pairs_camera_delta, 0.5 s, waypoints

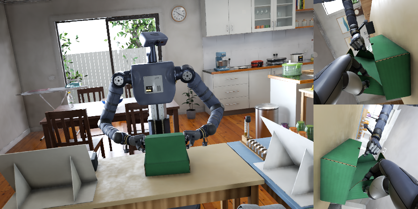R -47 258 1424, 43 45 -78, 89 -35 29, 0, tips 8 36 123, 17 51 122, 6 45 62, -10 43 56, -22 42 51. L 146 241 1422, -38 52 -76, 93 18 -33, 0, tips 10 -37 123, 17 -51 123, 7 -45 61, -10 -43 56, -22 -42 51. Base. Camera 659, -9 -97 -21

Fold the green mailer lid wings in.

R: position x=+4 y=+14 z=+5 rotation rx=-7.9 ry=+1.4 rz=+11.1 thumb thumb_x=+13 thumb_y=+25 thumb_z=-10 index index_x=+5 index_y=-23 index_z=-14 middle middle_x=+0 middle_y=+0 middle_z=+1 ring ring_x=+0 ring_y=+0 ring_z=+0 little little_x=+0 little_y=+0 little_z=+0 | L: position x=+0 y=+14 z=+4 rotation rx=-8.6 ry=-0.2 rz=-10.3 thumb thumb_x=+13 thumb_y=-23 thumb_z=-10 index index_x=+5 index_y=+22 index_z=-13 middle middle_x=+0 middle_y=+1 middle_z=+2 ring ring_x=+0 ring_y=+0 ring_z=+0 little little_x=+0 little_y=+0 little_z=+0 | base forward=+0 left=+0 turn_left=+0.0
